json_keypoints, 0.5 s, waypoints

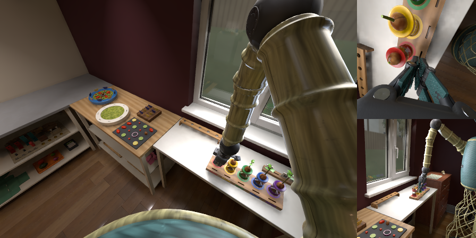R 611 -109 933, 22 4 -97, -92 35 -19, 4. Base. Camera 132 20 1668, 73 17 -67, 23 -97 0
{"arm": {"points": [584.8, -114.0, 1050.0, 622.4, -113.3, 935.4, 600.3, -104.9, 930.7]}, "base": [0.0, 0.0, 0.000]}

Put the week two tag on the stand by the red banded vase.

{"arm": {"points": [582.0, -112.7, 1006.3, 619.2, -111.0, 891.8, 600.9, -104.0, 887.7]}, "base": [-0.1, 0.0, 0.000]}
